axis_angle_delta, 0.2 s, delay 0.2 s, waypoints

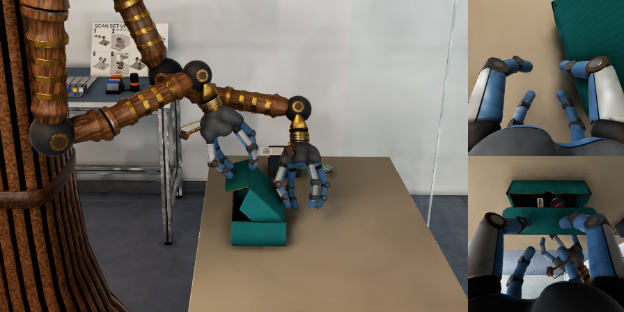R 491 3 1006, 42 0 -91, 63 72 29, 79, tips 0 -49 179, 49 0 178, 0 49 179, -48 0 179. L 676 34 871, 5 -49 -87, -92 -36 15, 78, tips 0 49 179, 49 0 179, 0 -48 179, -49 0 179. Base. Camera 518 -1684 1702, -3 93 -37, 100 3 0

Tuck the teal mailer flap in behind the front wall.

right position: 1.0 0.0 -3.6; rotation: 0.20 -0.44 -0.88 0.6; gripper: 7.9; index: -0.1 0.0 0.0; middle: 0.0 -0.1 0.0; ring: 0.0 0.0 0.0
left position: 0.0 0.0 0.0; gripper: 7.9; thumb: 0.0 0.1 0.1; index: -0.1 0.0 0.0; middle: 0.0 0.0 0.0; ring: 0.0 0.0 0.0
base: 0.0 0.0 0.0
